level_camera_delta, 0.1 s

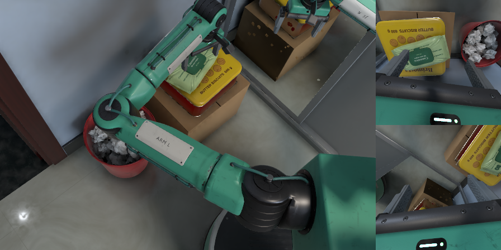R 407 817 732, 0 100 0, -100 0 5, 110. L 117 906 672, 0 100 0, -84 0 -54, 110. Camera 1518, 8 90 43, 100 -9 0

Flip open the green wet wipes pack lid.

R500500500500500500500 L516536537501481499500
